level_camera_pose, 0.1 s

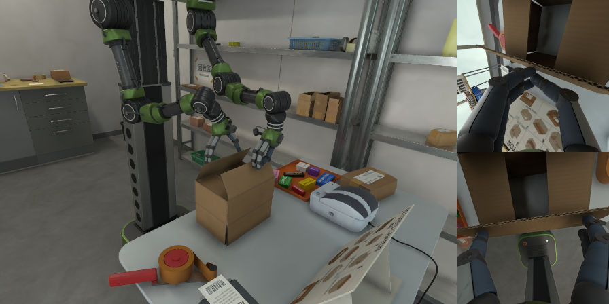R 1 405 922, 14 98 -15, -75 0 -66, 126, tips 0 -82 141, 12 82 142, -12 81 143. L 125 401 844, -42 81 -41, 58 59 57, 0, tips 0 5 145, 12 -4 146, -12 -4 146. Base. Camera 666, 1 39 92, 100 -4 0
R500601480514598485425500434126t500500500i500500500m500500500 L531600461458581459558559557000t500500500i500500500m500500500 B500500500

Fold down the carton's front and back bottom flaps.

R505610475515598485428500431126i500499501 L525609467458581459558559557000t500498499i500502499m500502499
